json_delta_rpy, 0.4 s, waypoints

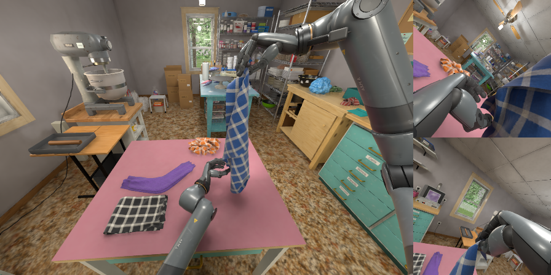R 565 -103 659, 6 58 -81, 38 74 56, 0, tips 14 42 123, 24 51 125, 6 55 126, -13 47 121. L 590 -87 255, 36 -93 -7, -93 -36 2, 36, tips 17 -20 123, 26 -73 125, 6 -73 124, -15 -73 121. Base. Head 0 34. Camera 139 0 729, 82 0 -57, 0 -100 0

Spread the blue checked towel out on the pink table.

{"right": {"position": {"x": -0.1, "y": 0.0, "z": 0.1}, "thumb": {"thumb_x": 7.7, "thumb_y": 34.4, "thumb_z": -18.7}, "index": {"index_x": -1.9, "index_y": -21.9, "index_z": -10.8}, "middle": {"middle_x": 0.0, "middle_y": -13.5, "middle_z": -7.3}, "ring": {"ring_x": -0.1, "ring_y": 0.6, "ring_z": 0.0}}, "left": {"position": {"x": 8.3, "y": -1.8, "z": -0.7}, "rotation": {"roll": 0.0, "pitch": 0.0, "yaw": -0.1}, "grip": 0.36, "thumb": {"thumb_x": 0.0, "thumb_y": -1.6, "thumb_z": 0.0}, "index": {"index_x": 0.0, "index_y": 1.1, "index_z": 0.0}, "middle": {"middle_x": 0.0, "middle_y": 0.4, "middle_z": 0.0}, "ring": {"ring_x": 0.0, "ring_y": 1.0, "ring_z": 0.0}}, "head": {"pan": 0.0, "tilt": 0.1}}
